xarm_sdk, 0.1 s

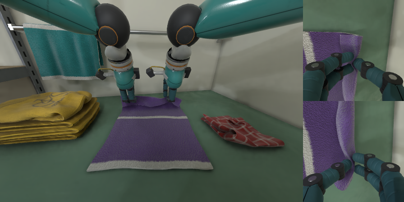R 579 -68 926, 54 0 -84, 84 2 54, 1, tips 0 -11 145, 12 7 146, -12 7 147. L 574 76 924, 55 -1 -84, 84 0 55, 0, tips 0 9 145, 12 -7 145, -12 -6 146. Base. Head 0 24. Camera 201 0 1071, 91 0 -41, 0 -100 0
right.set_servo_cartesian([579.3, -68.0, 925.7, 147.0, 0.6, 91.1])
right.set_gripper_position(9)
right.move_thumb(0.0, -11.4, 145.0)
right.move_index(11.5, 6.7, 146.2)
right.move_middle(-11.5, 7.4, 146.8)
left.set_servo_cartesian([573.6, 75.6, 924.4, 146.9, 0.7, 89.7])
left.set_gripper_position(0)
left.move_thumb(0.0, 8.9, 145.1)
left.move_index(11.5, -7.5, 145.3)
left.move_middle(-11.5, -6.2, 146.4)
base.move(0.0, 0.0, 0.0)
head.move(-0.1, 24.0)

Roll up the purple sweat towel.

right.set_servo_cartesian([576.9, -67.5, 916.9, 142.0, 0.6, 91.0])
right.set_gripper_position(0)
right.move_thumb(0.0, -1.2, 140.9)
right.move_index(11.5, -0.7, 143.1)
right.move_middle(-11.5, -1.2, 143.1)
left.set_servo_cartesian([571.1, 75.5, 917.1, 141.9, 0.7, 90.1])
left.move_thumb(0.0, -1.3, 140.1)
left.move_index(11.5, -2.1, 142.8)
left.move_middle(-11.5, 2.6, 142.6)
base.move(-0.1, 0.0, 0.0)
